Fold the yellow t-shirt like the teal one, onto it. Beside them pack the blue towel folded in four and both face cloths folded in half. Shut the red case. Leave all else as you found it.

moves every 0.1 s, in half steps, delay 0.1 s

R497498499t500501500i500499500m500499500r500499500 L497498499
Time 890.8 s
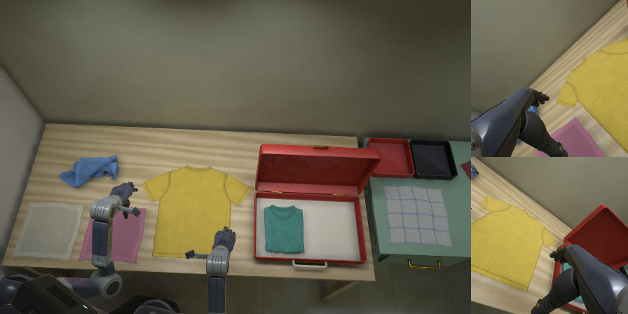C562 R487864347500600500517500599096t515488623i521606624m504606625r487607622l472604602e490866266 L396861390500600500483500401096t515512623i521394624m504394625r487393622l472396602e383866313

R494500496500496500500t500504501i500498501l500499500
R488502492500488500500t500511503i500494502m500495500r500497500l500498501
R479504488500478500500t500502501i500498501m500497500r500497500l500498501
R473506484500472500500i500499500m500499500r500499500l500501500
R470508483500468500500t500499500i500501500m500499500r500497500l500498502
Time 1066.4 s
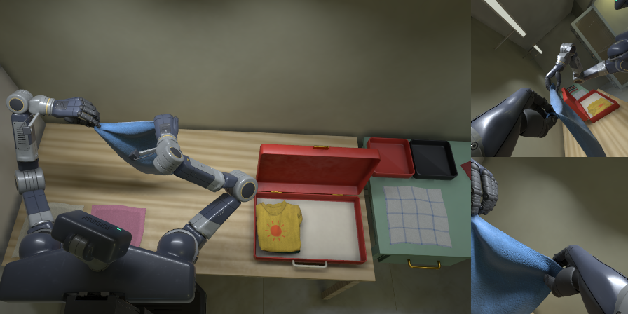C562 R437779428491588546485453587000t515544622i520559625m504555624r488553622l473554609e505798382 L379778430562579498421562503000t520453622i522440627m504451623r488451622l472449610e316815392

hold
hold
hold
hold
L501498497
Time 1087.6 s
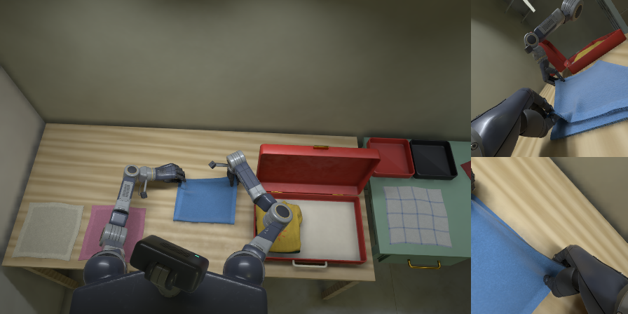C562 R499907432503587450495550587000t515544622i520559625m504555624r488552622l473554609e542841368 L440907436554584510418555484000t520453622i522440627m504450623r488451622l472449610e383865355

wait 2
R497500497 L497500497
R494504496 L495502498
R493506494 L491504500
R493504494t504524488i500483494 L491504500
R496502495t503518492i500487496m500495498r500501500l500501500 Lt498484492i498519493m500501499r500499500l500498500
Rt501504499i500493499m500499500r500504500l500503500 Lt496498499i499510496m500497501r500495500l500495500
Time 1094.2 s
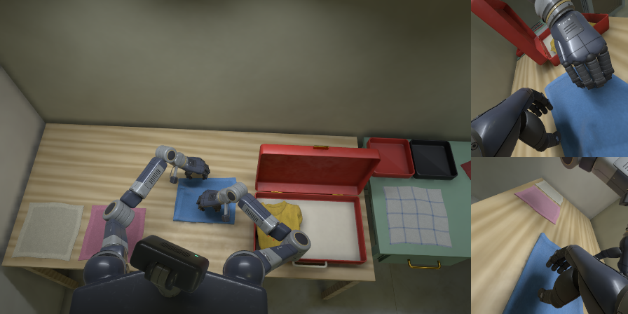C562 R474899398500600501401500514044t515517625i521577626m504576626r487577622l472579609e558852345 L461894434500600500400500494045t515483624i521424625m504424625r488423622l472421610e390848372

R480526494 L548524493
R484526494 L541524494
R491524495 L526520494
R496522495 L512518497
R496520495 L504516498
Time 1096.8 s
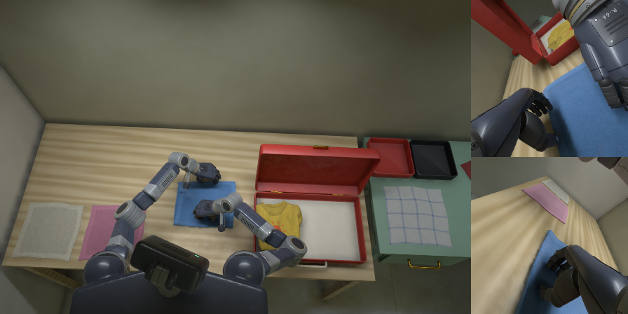C562 R470911391500600501401500514036t515523623i521573625m504575624r487571622l472573609e556857341 L471905433500600500400500494045t515483624i521424625m504424625r488423622l472421610e400850372

Rt500499500l500499500
Rm500499500r500498500l500498500
hold
L499500498
L497504495
L498508492
L498512490
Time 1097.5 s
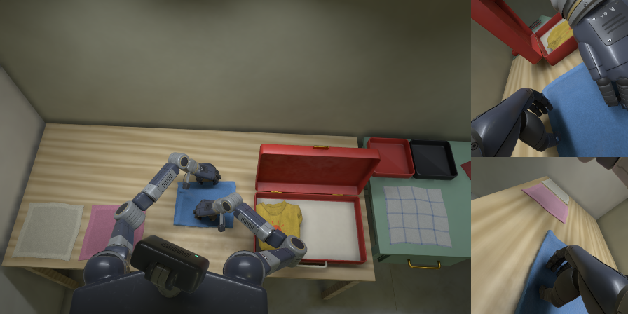C562 R470911391500600501401500514036t515522624i521573625m504574625r488568622l472570609e556857341 L471905433500600500400500494045t515483624i521424625m504424625r488423622l472421610e400850372

Ri500500501 L497514488
L497514488
Rt500499500 L498512490
Ri500499500m500499500 L498508492
hold
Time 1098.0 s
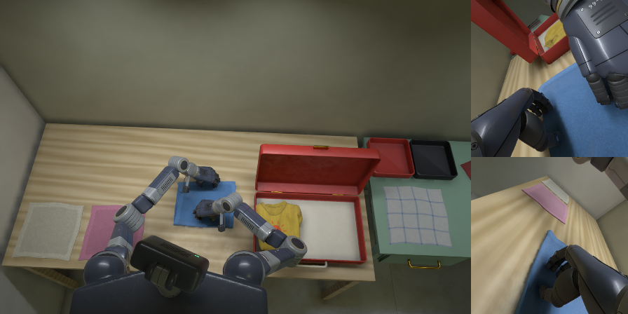C562 R470911391500600501401500514037t515522624i521573626m504574625r488568622l472570609e556857341 L471910430500600500400500493045t515483624i521424625m504424625r488423622l472421610e399853370

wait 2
L498500496
R499502498 L498504496
R499504498 L499508498
R499504498 L501508497
R499504498 L499508498
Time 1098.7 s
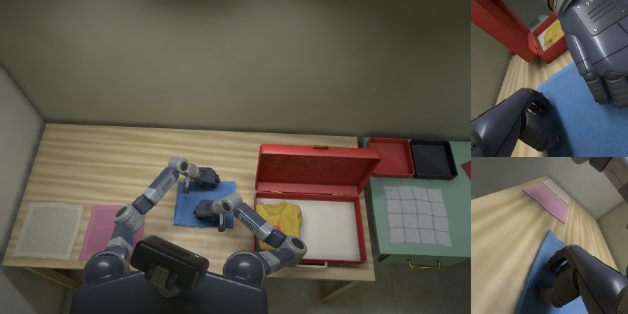C562 R470911391500600501401500514036t515521624i521573626m504573625r488568622l472570609e555858341 L471911430500600500400500493045t515483624i521424625m504424625r488423622l472421610e399853370

L499510498m500499500
R501504497 Lt500499500
Li500499501m501498501
R499506498 L497510497i500498501
hold
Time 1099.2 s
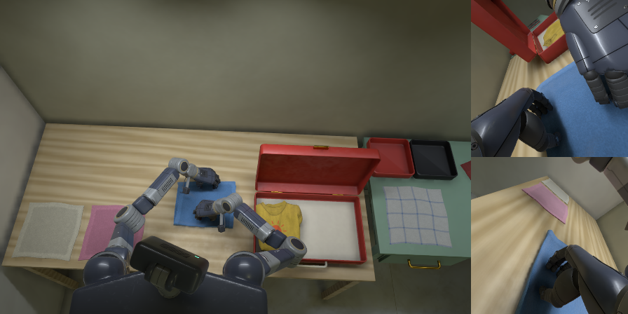C562 R470911391500600501401500514036t515521624i521572626m504573625r488567622l472570609e555858341 L471911430500600500400500494045t515484624i521424625m504424625r488423622l472421610e400853370

Lm500498501
Li500498500
R501504497 L499510498499500503500t501498500m500498501
hold
Li500497500
Lt500498500m500497501
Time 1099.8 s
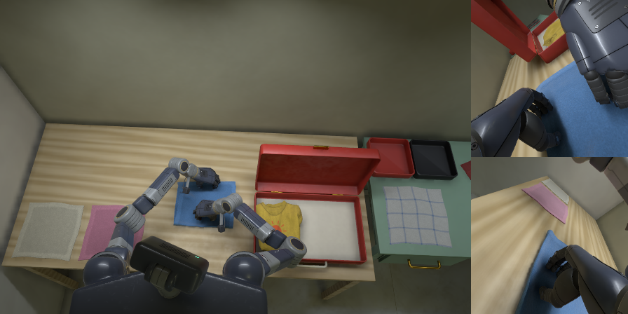C562 R470911391500600501401500514036t515521624i521572625m504573625r488567622l472570609e555858341 L471911430500600500400500494045t515483624i521423625m504424625r488423622l472421610e400853370

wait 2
L498508496t500496499i500501500m499500500r500506500l500505500
Rt500499500i500501500m500501500r500504500l500503500 Lt500491499i500504500m500502500
Rt500498501i500502500m500502500r500507500l500507500 L498510496t501487498i500506499m500503499l500504500
Ri500503500r500507500l500507500 Lt501488498i500507499m500504499r500502500l500502500
Rt500499500i500501500m500499500r500503500l501503500 Lt501488498i500508499m500505500r500503500l500503500
R499506498t500499500 Lt500493499r500503500l500503500
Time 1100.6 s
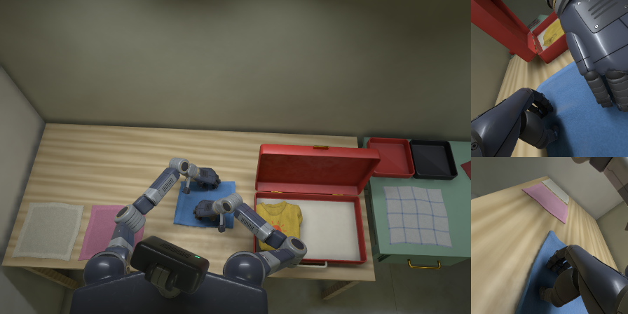C562 R470911391500600501401500514038t515521624i521573625m504574625r488574622l472576609e555858341 L471911430500600500400500494028t516471623i521428624m504427624r488429622l472427610e400853370

Rr500499500l500499500 L495510498t500498500r500504500l500504500
R499504498i501500501m500499501 Lt499502501m500502501r500504500l500504500
L495510498t499503501i500501501
L495512498t499504501r500502500l500502500
Rt500503500i500497499m500499500r500493500l500493500 Lt499504501
Rt501508499i500495499m500497499 Lt499506501i500498500m500499500r500498500l500498500
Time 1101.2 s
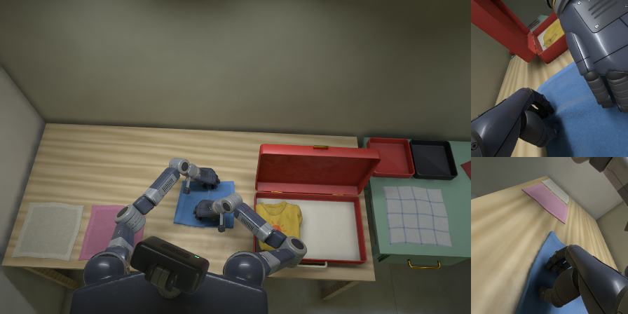C562 R470911391500600501401500514037t515521624i521572626m504573626r488573622l472575609e555858341 L471911430500600500400500494022t516469623i521433625m504431625r488435622l472433610e400853370

Rt501513498i500493499m500496499 Lt499507501i500497500m500498500r500494500l500494500
Rt501510498r500498500 Lt499507502i500496501m500498501r500494500
Rt501511498i500493499m500496500r500497500l500498500 Lt499505501i500498501m500500501r500498500l500498500
Rt500505499r500497500l500497500 L495510498t500499500i500499500m500499501r500504500l500504500
Rt500501500i500497499r500497500l500496500 Lt500494499i500502500m500501500r500506500l500505500
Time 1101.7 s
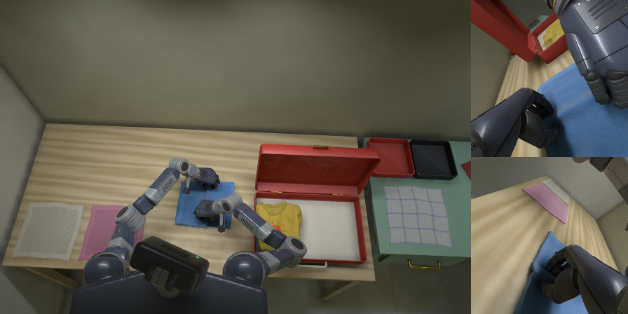C562 R470911391500600501401500514017t516534622i521565625m504567624r488565622l472568609e555858341 L471911430500600500400500494027t515474624i521432625m504430625r488430622l472428610e400853370

Rt500498501i500498500r500497500l500496500 Lt500495499
Rt500498501i500499500r500498500l500498500 Lt500491498i500504499m500502500
Rt499496502i500500501r500501500l500502500 Lt501487497i499507499m500503500l500501500
R501506497i500501500m500501501r500499500l501500500 Lt501481494i499511497m500505499
Rt500502500i500498500m500499501 Lt501483494i499511497m500505499r500501500l500502500
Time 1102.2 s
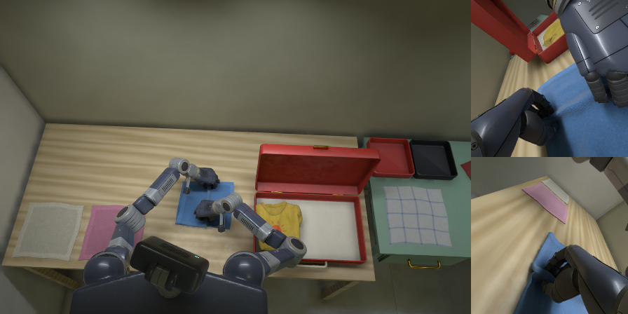C562 R470911391500600501401500514018t516532623i521564625m504566624r488563622l472565609e555858341 L471911430500600500400500494015t516464622i521435624m504432624r488435622l472433610e400853370

R501504497t501508498i500495499m500497500r500498500l500498500 L495512498t501484494i500512497m500506499r500502500l501503500
Rt501510497i500494499l500498500 Lt501487495i500511497r500502500
Rt501515495i500491498m500495499r500498500l500498500 Lt502482492i500514496m500506499r500502500
Rt501514495i499491497l500498500 Lm500506499r500502500l500502500
Rt502519492i499488496m500494498r500498500 Lt502481491i499515495m500507498r500502500
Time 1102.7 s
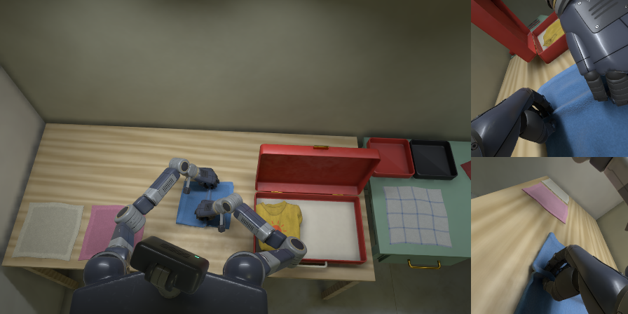C562 R470911391500600501401500514008t515539622i521561625m504563624r488560622l472562609e555858341 L471911430500600500400500494008t517459621i521436624m504436624r488438622l473436610e400853370

Rt503518493l500499500 Lt502480491i499516495m500507498r500502500l500502500
R499506498t504521490i500486495m500494498l500499500
Rt505522490i499485495m500493498r500499500l500499500 Lm500507498
R499504498t505523490r500498500l500499500 Lt502479491i500517495m500508498r500502500l500501500
Rt505523489m501493498l500499500
Rt505524489i500484494m501492498r500498500l500498500 Lt502479490l500502500
Ri500483494r500498500 L494512496t502478489i499518494m501508497r500502500
Rr500498499l500498500 Lm501508497l500502500
Rt505525488m500492497r500497499
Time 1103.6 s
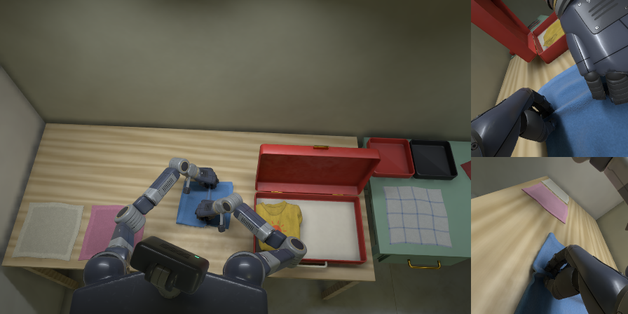C562 R470911391500600501401500514004t514541622i521560625m504561625r487558622l472558609e555858341 L471911430500600500400500494005t516458622i522437625m504438624r488442622l473440610e400853370

Ri499483494m500491497
Rl500499500
Ri499482493 Lt503478489m500508498
Rt505526487r500498500 Lr500501500
Rl500499500 Lt503477489i499518493
Lm500508497l500501500
hold
R500502496 L495508498
R500496496 L495502498
R499488498 L495492498r500501500
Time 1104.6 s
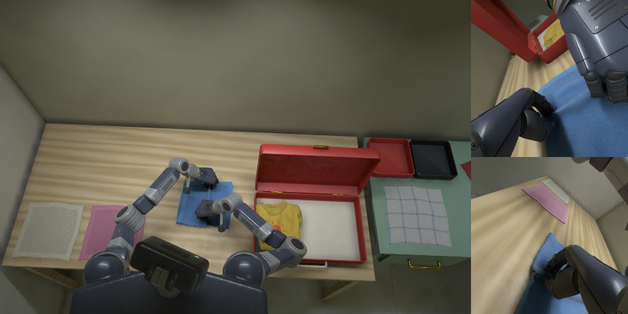C562 R470911391500600501401500514004t514541622i521559625m504560625r487556622l472556609e555858341 L471911430500600500400500494004t516458622i522438625m504439625r488443622l473442610e400853370

R499478498m501491496 L495480498
R498470496 L497472497
R498466496t504527487 L498466496m500509497
R498464496i498482493 L499464498
R499464498r500498499 L499462498
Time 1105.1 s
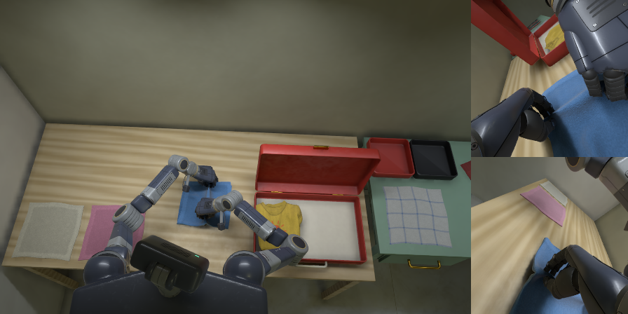C562 R470904391500600501401500514004t515541623i522559625m505560625r487555622l472556609e556856342 L471905430499600500400499494004t517458622i522438625m504439625r488444622l473442610e398853370

R499464498 L499462498i498519493
R497462497 L499462498
R498460496e507480515 L499458498t502477488l500501500
R498458496e508478516 L498456496t502476488r500501499
R497466495 L499466494
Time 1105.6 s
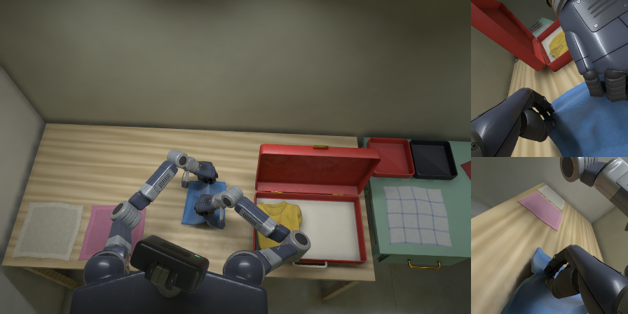C562 R470894391500600501401500514004t514541623i520560626m505560625r487555622l472556609e558852345 L471894430499600500400499494004t516458622i522438626m504439625r488444622l473442610e397850372

R497484495 L498484496r500501500
R498496496
L499498498
hold
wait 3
R499488498 L499490498
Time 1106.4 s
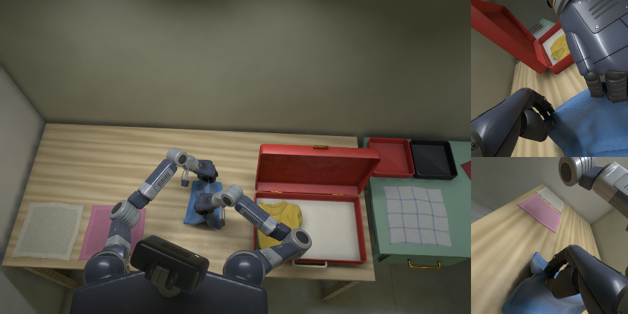C562 R470891391500600501401500514004t514541623i520560626m505560625r487555622l472556609e559850346 L471891430499600500400499494004t516458622i522438626m504439625r488445622l473443610e396849373

R499478498 L498478496
R500468496 L498466496
R499462494 L499458494
R498458492 L500456491e493482510
R499460489 L501458488e493482510
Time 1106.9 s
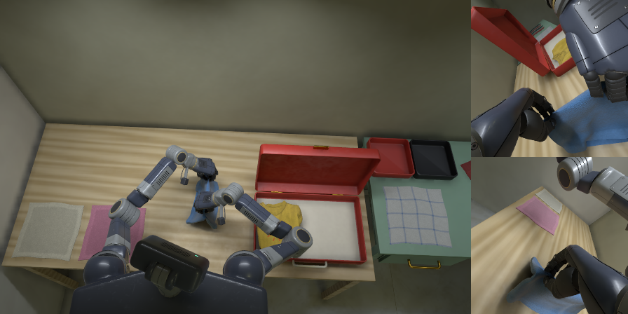C562 R470884390500600501401500514004t514541623i520560626m505560625r487555622l472556609e559848348 L471885429499600500400499494004t516458622i522438626m504439625r488445622l473443610e396847374

R501460488 L501460488e494484507
R501462488 L503460488
R500462487 L502460486
R503462483 L505460482
R509460476 L511460475
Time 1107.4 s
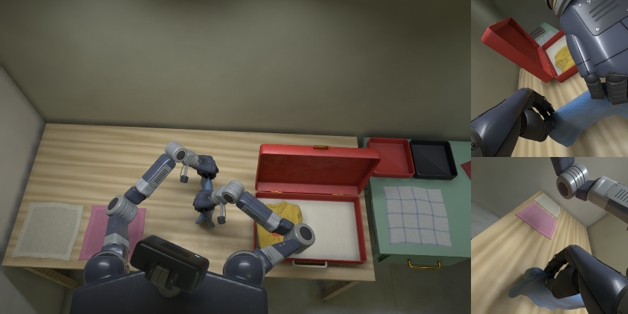C562 R471874388500600501401500514004t514541623i520560626m505560625r487554622l472556609e561843350 L472874426499600500400499494004t516458622i522438626m504439625r488445622l473443610e394843375

R517460470e518480492 L517458470
R523460465e523480483 L522460466
R526464461e522486476 L526464461
R529470462e520492473 L529470462
R530476464e521494468 L530476464
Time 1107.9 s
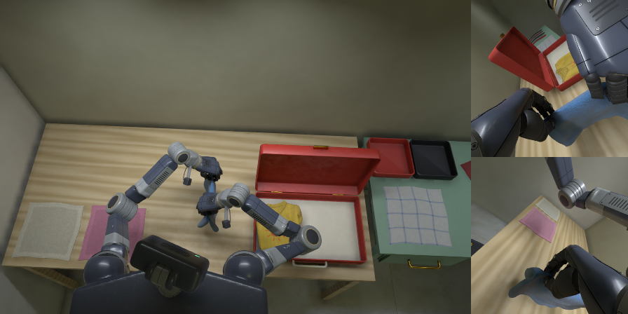C562 R476863380500600501401500514004t514541623i520560626m505560625r487554622l472556609e566839346 L477863419499600500400499494004t516458622i522438626m504439625r488445622l473443610e395841377

R531482468 L530482466
R532486470 L532486470
R534488469 L535488471
R537488472 L539488471
R542490472 L541488470
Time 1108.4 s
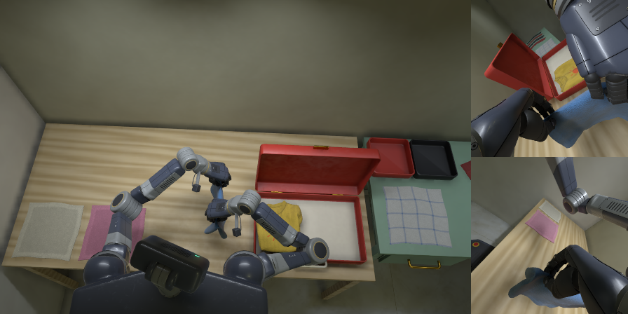C562 R485858372500600501401500514004t514541623i520560626m505560625r487554622l472556609e571839335 L486858410499600500400499494004t516458622i522438626m504439625r488445622l473443610e399839378

R544492471 L542490472
R541494474e512502446 L543494473
R538496478 L540496477
R531498481 L530496484
R521498488 L519498489
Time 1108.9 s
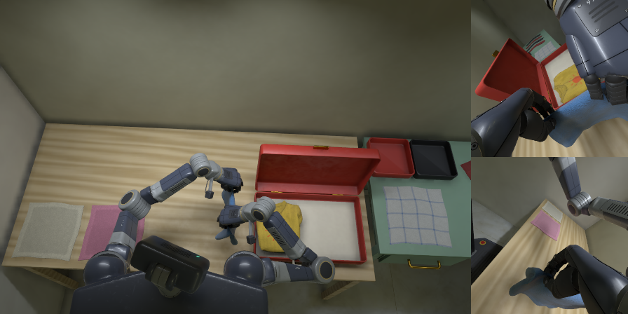C562 R497857365500600501401500514004t514541623i520560626m505560625r487554622l472556609e575841320 L498857403499600500400499494004t516458622i522438626m504439625r488445622l473443610e408837378

R510498493 L510500493
hold
hold
L497498497
hold
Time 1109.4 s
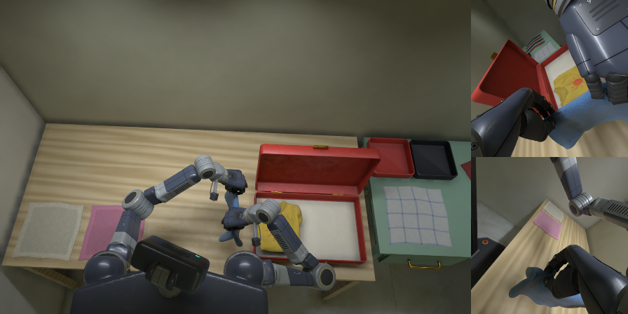C562 R500856363500600501401500514004t514541623i520560626m505560625r487554622l472556609e575841316 L502857402499600500400499494004t516458622i522438626m504439625r488445622l473443610e410837378

hold
hold
hold
hold
hold
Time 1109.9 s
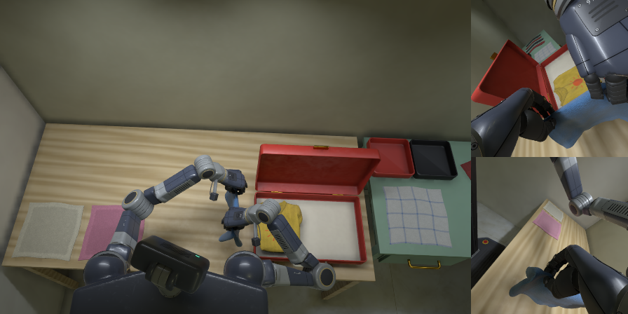C562 R500857363500600501401500514004t514541623i520560626m505560625r487554622l472556609e575841316 L502857402499600500400499494004t516458622i522438626m504439625r488445622l473443610e410837378

hold
hold
hold
hold
B500498500
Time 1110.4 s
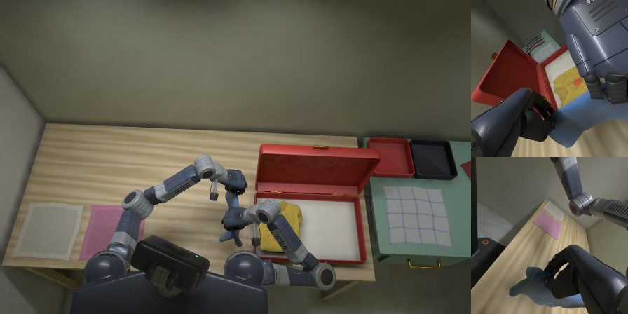C562 R500857363500600501401500514004t514541623i520560626m505560625r487554622l472556609e575841316 L501857402499600500400499494004t516458622i522438626m504439625r488445622l473443610e410837378

B500493500
B499486500
B499479500
B499472500
B498465500
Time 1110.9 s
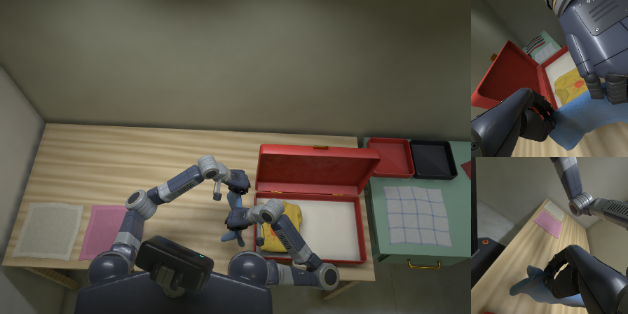C562 R505856363501600501401501514004t514541623i520560626m505560625r487554622l472556609e580841316 L506856402500600500400500494004t516458622i522438626m504439625r488445622l473443610e415837378

B498459499
B498454499
B498449500
B497445500
B497442500
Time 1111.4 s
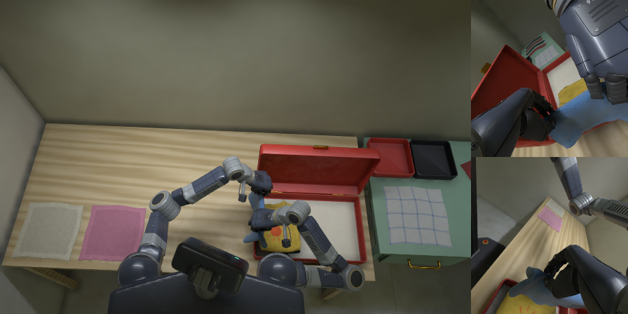C562 R529856362500600501401500514004t514541623i520560626m505560625r487554622l472556609e604841315 L530857401499600500400499494004t516458622i522438626m504439625r488445622l473443610e439837377

B497439500
B497437500
B497437499
B497437499
B498438500
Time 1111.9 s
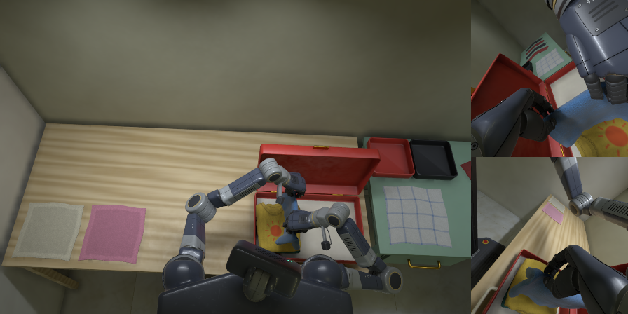C562 R563857361500600501401500514004t514541623i520560626m505560625r487554622l472556609e637841313 L564857399499600500400499494004t516458622i522438626m504439625r488445622l473443610e472837376

B498440500
B497442500
B497445500
B498450500
B498455499
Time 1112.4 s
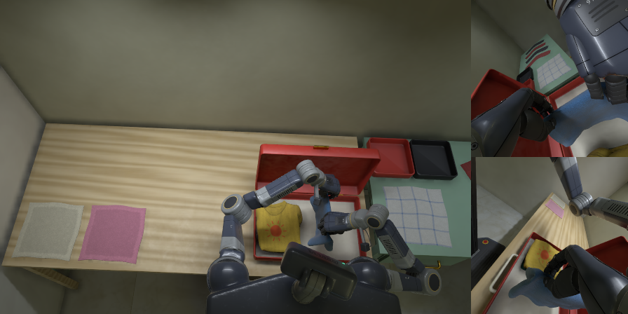C562 R596857360500600501401500514004t514541623i520560626m505560625r487554622l472556609e670841312 L597857398499600500400499494004t516458622i522438626m504439625r488445622l473443610e505837375

B498460500
B498466500
B499473500
B499480500
B499487500
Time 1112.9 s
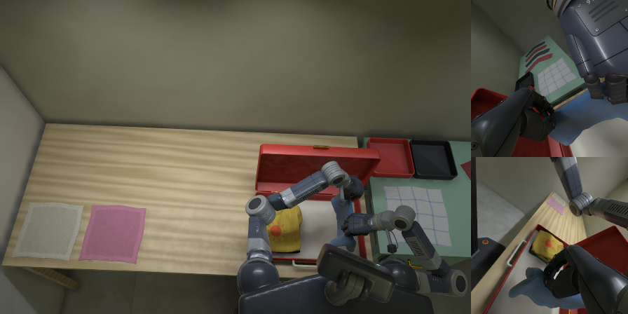C562 R616857359500600501401500514004t514541623i520560626m505560625r487554622l472556609e691841311 L618857397499600500400499494004t516458622i522438626m504439625r488445622l473443610e526837374

hold
hold
hold
hold
hold
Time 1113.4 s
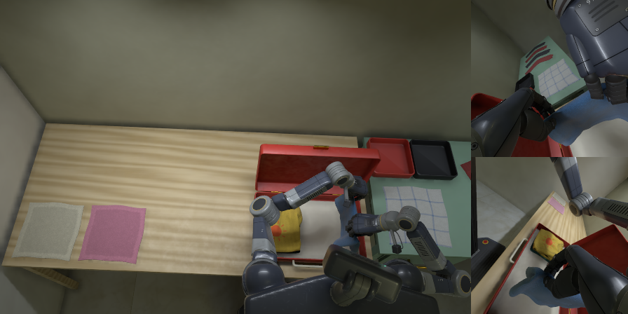C562 R619856358500600501401500514004t514541623i520560626m505560625r487554622l472556609e694841311 L620856397499600500400499494004t516458622i522438626m504439625r488445622l473443610e529837374

hold
hold
hold
hold
hold
